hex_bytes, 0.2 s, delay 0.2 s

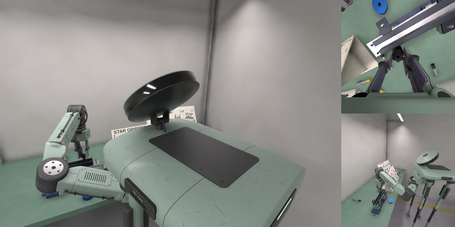R -461 555 872, 0 100 0, -100 0 2, 26. Base. Camera 1580, 1 33 94, 100 -3 0

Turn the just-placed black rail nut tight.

7FF7FB801801800D51FF6800800800
